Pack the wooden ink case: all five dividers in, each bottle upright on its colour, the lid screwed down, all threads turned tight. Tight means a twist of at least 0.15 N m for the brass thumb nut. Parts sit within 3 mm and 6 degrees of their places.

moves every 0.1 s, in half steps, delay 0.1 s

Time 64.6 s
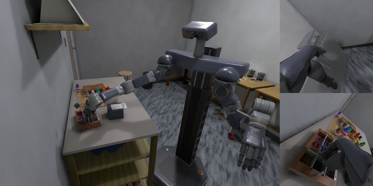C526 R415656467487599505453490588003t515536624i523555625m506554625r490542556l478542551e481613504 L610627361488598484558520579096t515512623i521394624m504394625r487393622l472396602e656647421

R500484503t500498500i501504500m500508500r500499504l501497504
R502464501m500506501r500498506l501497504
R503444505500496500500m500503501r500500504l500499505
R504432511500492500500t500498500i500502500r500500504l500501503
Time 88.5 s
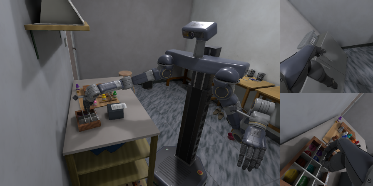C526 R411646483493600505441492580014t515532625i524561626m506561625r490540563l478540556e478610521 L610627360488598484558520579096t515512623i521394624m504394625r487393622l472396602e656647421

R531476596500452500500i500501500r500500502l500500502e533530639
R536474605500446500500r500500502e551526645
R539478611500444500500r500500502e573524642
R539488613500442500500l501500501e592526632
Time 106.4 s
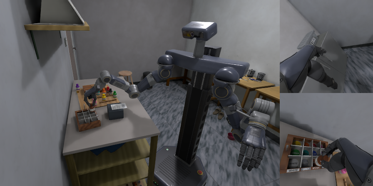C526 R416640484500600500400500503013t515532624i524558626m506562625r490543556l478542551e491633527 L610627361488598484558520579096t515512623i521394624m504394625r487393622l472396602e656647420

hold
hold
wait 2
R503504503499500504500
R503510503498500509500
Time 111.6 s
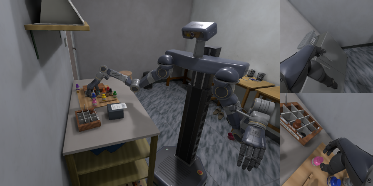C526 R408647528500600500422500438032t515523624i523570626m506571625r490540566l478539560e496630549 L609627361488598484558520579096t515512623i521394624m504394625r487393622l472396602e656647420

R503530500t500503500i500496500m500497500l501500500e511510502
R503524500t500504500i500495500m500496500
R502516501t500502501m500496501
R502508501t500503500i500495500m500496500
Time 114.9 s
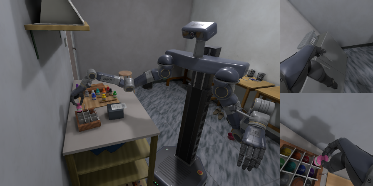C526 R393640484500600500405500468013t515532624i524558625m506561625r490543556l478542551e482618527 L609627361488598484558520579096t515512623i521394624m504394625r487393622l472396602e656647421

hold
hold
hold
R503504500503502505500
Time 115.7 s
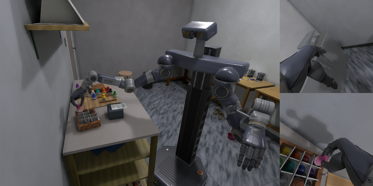C526 R393643484496600502405497469013t515532624i524558625m506561625r490543556l478542551e483621527 L609627361488598484558520579096t515512623i521394624m504394625r487393622l472396602e656647421

R502532501
R503532500
R503530500
R502524501
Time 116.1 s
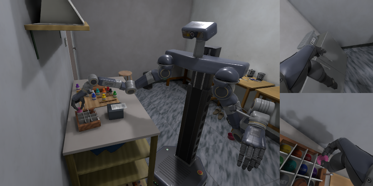C526 R393650484497600502405498469013t515532624i524558625m506561625r490543556l478542551e485624527 L609627361488598484558520579096t515512623i521394624m504394625r487393622l472396602e656647421

R502514501
hold
hold
Rt501510497i499495499m500494498
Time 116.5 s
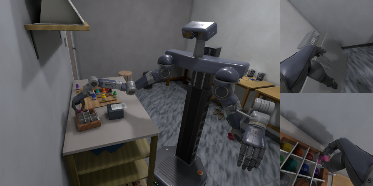C526 R393652484496600502405497469013t515532624i524558625m506561625r490543556l478542551e485625527 L610627361488598484558520579096t515512623i521394624m504394625r487393622l472396602e656647421

R502498501t500503499i500498499m500498499
Rt500499500i500501500m500501500
Rt500498500i500502500m500502500
Rt500497500i500503500m500503500
Rt500497500i500503500m500503500
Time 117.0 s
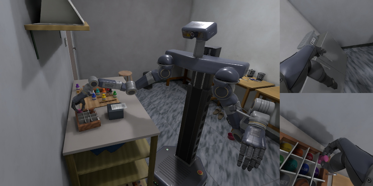C526 R393652484497600502405497469018t515529624i524561625m507564625r490543556l478542551e485625527 L609627361488598484558520579096t515512623i521394624m504394625r487393622l472396602e656647421

Rt500498500i500504500r500500501
R502484501i500504500r500499502l500499501
R502462501r500498506l501498505
R503444515r500499504l500498504
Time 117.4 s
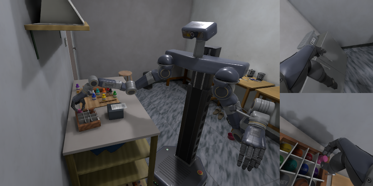C526 R393649485497600502405498469023t515527624i524565625m507566626r490542558l478540552e485624527 L609627361488598484558520579096t515512623i521394624m504394625r487393622l472396602e656647421

R505438536i500501500m500501500r500499506l501498504e492478525
R510452567t500496500i500505500m500505500r500499505l500499505
R511474597498500499500
R514496618
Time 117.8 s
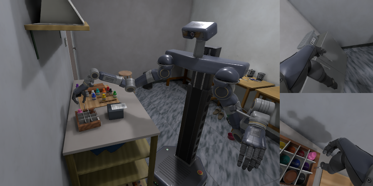C526 R395639498497600502405497469030t515524624i524569625m507570626r490540565l478539559e485622535 L610627361488598484558520579096t515512623i521394624m504394625r487393622l472396602e656647421

R516504628r500500501
R516508631500500497500
R516508631498500496500
R514508624e522496551
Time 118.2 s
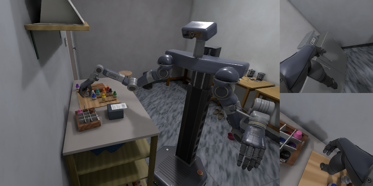C526 R397641526498600501405499469032t515523624i524570625m507571626r490540566l478539560e490624546 L609627361488598484558520579096t515512623i521394624m504394625r487393622l472396602e656647421

R515508614
R514506600498500499500
R512506584
R509510563501500498500
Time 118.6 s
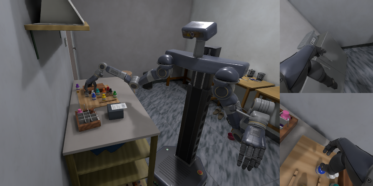C526 R400643548499600500405499469032t515523624i524570625m507571626r490540566l478539560e494623555 L609627361488598484558520579096t515512623i521394624m504394625r487393622l472396602e656647421

R506518542
R503516521500500500500
hold
hold
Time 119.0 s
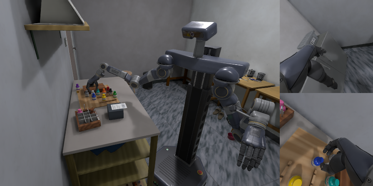C526 R400646554500600500405500469032t515523624i524570625m507571626r490540566l478539560e495623556 L609627361488598484559520579096t515512623i521394624m504394625r487393622l472396602e656647420

R503498500
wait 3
R504498498
hold
hold
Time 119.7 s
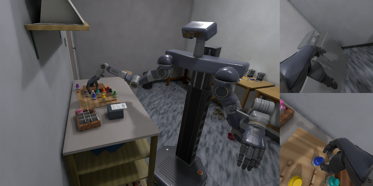C526 R400646554500600500405500469032t515523624i524570625m507571626r490540566l478539560e495623556 L609627361488598484558520579096t515512623i521394624m504394625r487393622l472396602e656647421

R502500501
R500506500
R500514500m500499500
R502524501t501506499i499498500m500497499
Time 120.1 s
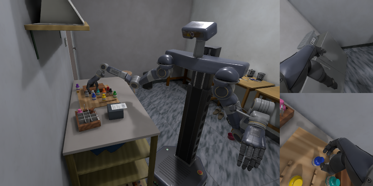C526 R400648554500600500405500469032t515523624i524570625m507571626r490540566l478539560e495624556 L609627361488598484558520579096t515512623i521394624m504394625r487393622l472396602e656647421

R502530501t500503500i499497500m500496500
R502526501t500504500i500496500m500495500
R502516501i500496500m500495500
R503506500t500503500i500496500m500495500
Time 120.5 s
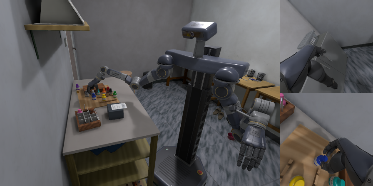C526 R400654554500600500405500469022t515528624i524566625m507564625r490540566l478539560e496626555 L609627361488598484558520579096t515512623i521394624m504394625r487393622l472396602e656647421

Rt500503500i500496500m500495500
Rt500503500i500496500m500495500
Rt500499500i500496500m500497500
Ri500495500m500500499
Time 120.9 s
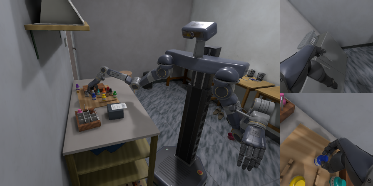C526 R400654554500600500405500469017t515529624i524561625m507561626r490540566l478539560e496626555 L609627361488598484558520579096t515512623i521394624m504394625r487393622l472396602e656647421

Ri500495500
Ri500495500
Rt500503500i500499500m500499500
R502496501t501509498i499498499m500496499r500500498l501501498
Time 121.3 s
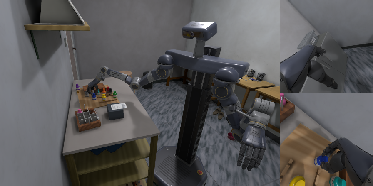C526 R400654554500600500405500469017t515527624i524557626m507561625r490540566l478539560e496626555 L609627361488598484558520579096t515512623i521394624m504394625r487393622l472396602e656647421

R501482498t501511498i499497499r500500497
R502466491500502500500t501510497i499496498m499496498r500500497l501501497
R505456473500506500500t501511497i499494497m499495498r500500497
R508456448500510500500t501512496i499493497m499494497r500500497l500500498
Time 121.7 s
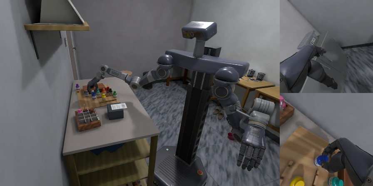C526 R400648552500600500404500471014t515530624i524558625m506560625r490540562l479540556e495625554 L609627361488598484559520579096t515512623i521394624m504394625r487393622l472396602e656647421

R509458426500514500500m500494498r500500497l500500498
R509460407500518500500t501514497i498492498m500493498r500500497l500500498e490506478
R510458394500522500500t501515495i498492497m500493497l500501498
R512454386500522500500t501517495i498491497m500492497r500501497l500501498
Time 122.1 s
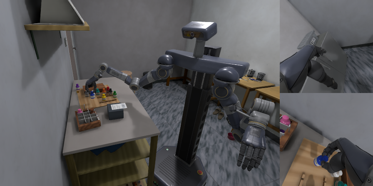C526 R402639532500600500401500484013t515530624i523558625m506559625r490540559l479540554e493627549 L609627361488598484558520579096t515512623i521394624m504394625r487393622l472396602e656647420

R513452381498524499500t501519494i498490496m500491496l500501498
R510452382498524499500l500501498
R510460379500524500500r499501499
R511472380500524500500e467474437
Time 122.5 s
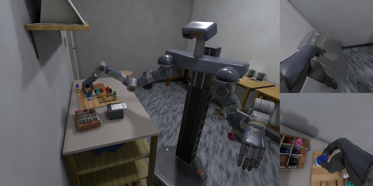C526 R404630506500600500400500501013t515531624i523557625m507559625r490541557l478542551e486623537 L609627361488598484558520579096t515512623i521394624m504394625r487393622l472396602e656647420

R512492386500524500500e474480438
R510512400500522500500r500502499
R508530420500516500500
R507540443500512500500
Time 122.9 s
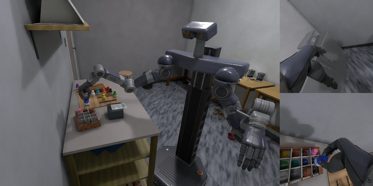C526 R406632484500600501401500517013t515531624i523557625m507559625r490543556l478542551e483621525 L609627361488598484558520579096t515512623i521394624m504394625r487393622l472396602e657648420

R505546470
R502540491497502500500
R500522500
R500506503
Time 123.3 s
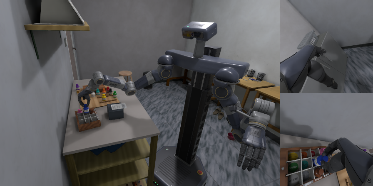C526 R407640480500600500402500520013t515531624i523557625m507559625r490543556l478542551e484624522 L609627361488598484558520579096t515512623i521394624m504394625r487393622l472396602e657648420

hold
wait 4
R500498503
hold
hold
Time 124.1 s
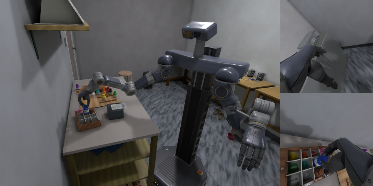C526 R407640480500600500402500520013t515531624i523557625m507559625r490543556l478542551e484624522 L610627361488598484558520579096t515512623i521394624m504394625r487393622l472396602e657648420

hold
R501502498505500504500
R501508498508500507500
R503516497
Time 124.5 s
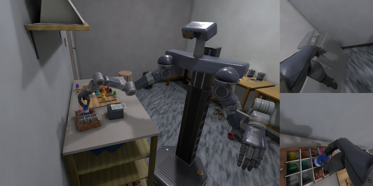C526 R406641480498600502402497520013t515531624i523557625m507559625r490543556l478542551e485625522 L610627361488598484558520579096t515512623i521394624m504394625r487393622l472396602e657648420

R502520501
R502526501
R502530501
R502532501
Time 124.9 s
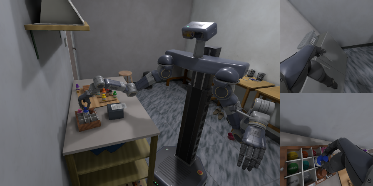C526 R406647480497600503402497520013t515531624i523557625m507559625r490543556l478542551e487628522 L609627361488598484558520579096t515512623i521394624m504394625r487393622l472396602e657648420

R503530503
R502522501t501518494i499491497
R502514501
R502506501
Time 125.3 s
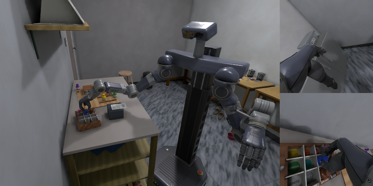C526 R406652480498600503402497520013t515531624i524557625m507559625r490543556l478542551e488630522 L609627361488598484558520579096t515512623i521394624m504394625r487393622l472396602e657648420

hold
hold
R502498501t500509498i499496499m499495498
Rt500499500i500499500m500499500e496492505
Rt500498500i500501500m500501500
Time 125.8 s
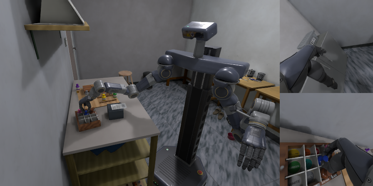C526 R406652480497600503402497520013t515530624i524557625m506560625r490543556l478542551e488630523 L610627361488598484558520579096t515512623i521394624m504394625r487393622l472396602e656647421

R502498501t500498500i500503500m501503500
Rt500497500i500504500m500504500
hold
Rt500499500i500505500m500503500r500499502l500499501
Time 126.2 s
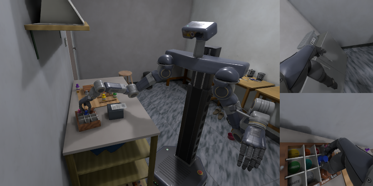C526 R406652480498600503402497520020t515527624i525561625m507563625r490543556l478542551e488630523 L610627361488598484558520579096t515512623i521394624m504394625r487393622l472396602e656647421

R502484501t500501500i499505500m500502500r500496503l500500503
R502462504r500499505l500499503
R501448520r500499503l501498506
R500446543i500501500m500501500r500501505
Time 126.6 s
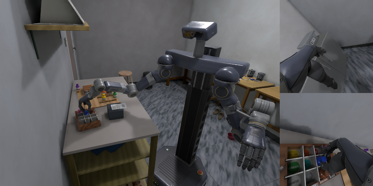C526 R406647480497600503402497520024t515527624i524566625m507566625r490541560l478541554e487627524 L609627361488598484558520579096t515512623i521394624m504394625r487393622l472396602e656647421

R498456572t500496500i500505500m500505500l500500503
R499474599498500499500i500504500r500501503l500500502
R499490621i500503500r500500502
R499500629e523512565
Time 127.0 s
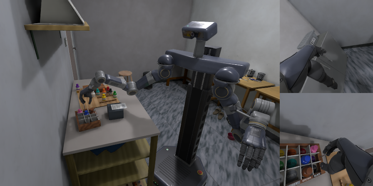C526 R406639498498600502402497520031t515524624i524570625m507570625r490542564l478539559e489628534 L610627361488598484558520579096t515512623i521394624m504394625r487393622l472396602e656647421

R498502631r500499501
R498504631498500499500r500499501
R498504631
R497506632
